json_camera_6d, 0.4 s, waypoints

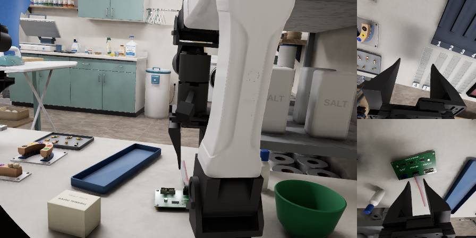R 20 80 545, -6 97 24, -100 -5 -2, 32. L -505 -30 717, -4 99 12, -100 -4 3, 75. Camera 1093, 7 -97 -23
{"right": {"position": [0.020, 0.080, 0.545], "rotation": [0.008, 0.243, -0.970, -0.998, -0.053, -0.021], "gripper": 0.032}, "left": {"position": [-0.505, -0.030, 0.717], "rotation": [-0.033, 0.116, -0.993, -0.999, -0.042, 0.028], "gripper": 0.075}}

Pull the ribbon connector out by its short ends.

{"right": {"position": [0.020, 0.119, 0.555], "rotation": [0.047, 0.238, -0.970, -0.997, -0.045, -0.060], "gripper": 0.033}, "left": {"position": [-0.505, -0.030, 0.717], "rotation": [-0.033, 0.116, -0.993, -0.999, -0.042, 0.028], "gripper": 0.075}}
